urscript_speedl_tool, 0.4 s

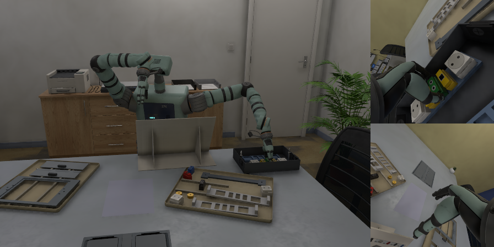R -200 358 1462, 0 100 0, -13 0 -99, 81, tips 13 -10 103, 18 89 104, 3 90 105. L 437 698 1494, 9 100 1, -12 0 99, 25, tips 12 -13 105, 12 -63 105, 5 -37 53. Base. Camera 742, 0 31 95, 100 0 0

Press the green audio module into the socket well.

speedl(in_tool([0.000, -0.001, 0.000, 0.00, 0.00, 0.00]), a=5) # right
rq_move(0) # right
set_thumb([0.000, 0.000, 0.000]) # right
set_index([0.000, 0.000, 0.000]) # right
set_middle([0.000, 0.000, 0.000]) # right
speedl(in_tool([-0.006, -0.001, 0.018, 0.01, 0.22, 0.00]), a=5) # left
rq_move(225) # left
set_thumb([0.000, 0.000, 0.000]) # left
set_index([0.000, 0.000, 0.000]) # left
set_middle([0.000, 0.000, 0.000]) # left
set_base([0.000, 0.000, 0.000])
